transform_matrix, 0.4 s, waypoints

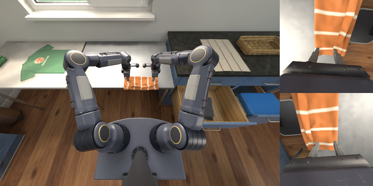R 562 -122 411, 0 0 -100, 100 0 0, 48. L 562 105 411, 0 0 -100, -100 0 0, 48. Base. Head 0 62. Camera 38 0 1101, 47 0 -88, 0 -100 0
right matrix: -0.003 1.000 -0.002 0.562 1.000 0.003 0.000 -0.122 0.000 -0.002 -1.000 0.411; gripper: 0.048
left matrix: 0.000 -1.000 -0.004 0.562 -1.000 0.000 -0.001 0.105 0.001 0.004 -1.000 0.411; gripper: 0.048
base: 0.000 0.000 0.000
head: -0.001 1.083

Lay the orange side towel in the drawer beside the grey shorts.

right matrix: -0.003 1.000 -0.001 0.566 1.000 0.003 0.000 -0.122 0.000 -0.001 -1.000 0.374
left matrix: 0.000 -1.000 -0.003 0.567 -1.000 0.000 -0.001 0.105 0.001 0.003 -1.000 0.374
head: -0.002 1.083
